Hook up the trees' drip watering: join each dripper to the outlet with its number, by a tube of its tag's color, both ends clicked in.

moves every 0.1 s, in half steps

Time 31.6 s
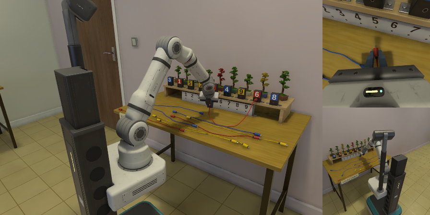C521 R576629587522582553592500461013e508524506

R544512509498540499500
R543514511500536500500
R540516514500532500500
R531512510501524498500
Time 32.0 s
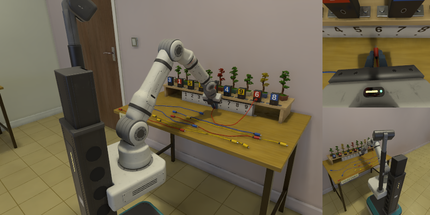C521 R584632589535582546580500439013e510528510

R519508506501516498500
hold
R502500501
hold
R500500500
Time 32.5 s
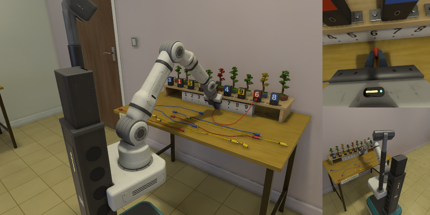C521 R587633590538581544575500434013e511530512

R500500500
R505500504
R511498514
R517500521
R519498522
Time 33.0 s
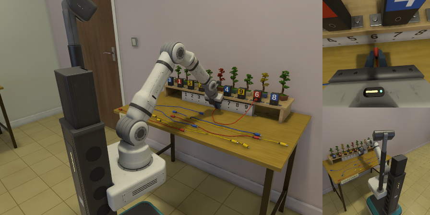C521 R589633592538581544575500434013e512531513

R518498519
R514498517
R511500514
R511498514
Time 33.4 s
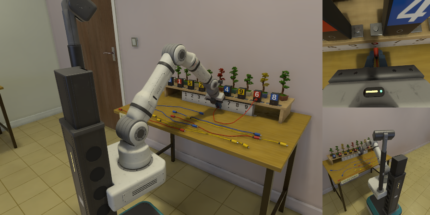C521 R591633595538582543575500434013e514534515

R515500516503500497500
R516500518
R520500520
R521498522504502495500
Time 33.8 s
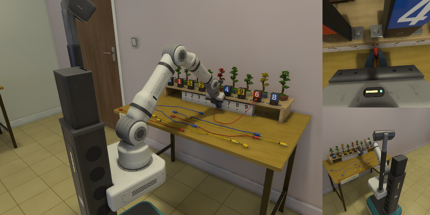C521 R592633596537582543575500434013e514535516

R521500522
hold
hold
R512500512504500495500
